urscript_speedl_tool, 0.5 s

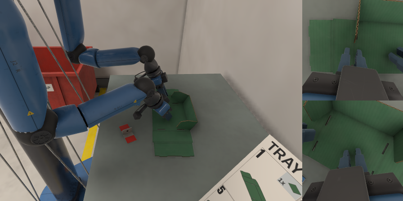R 81 519 574, 43 84 33, 61 0 -79, 17. L 78 504 697, 41 91 -5, -12 0 -99, 16. Base. Camera 544, 2 61 79, 100 -3 0

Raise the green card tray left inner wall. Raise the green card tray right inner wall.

speedl(in_tool([-0.080, 0.162, -0.072, -0.27, -0.48, 0.50]), a=5) # right
rq_move(232) # right
speedl(in_tool([-0.008, -0.124, 0.000, 0.04, -0.23, -0.02]), a=5) # left
rq_move(229) # left
set_base([0.000, 0.000, 0.000])
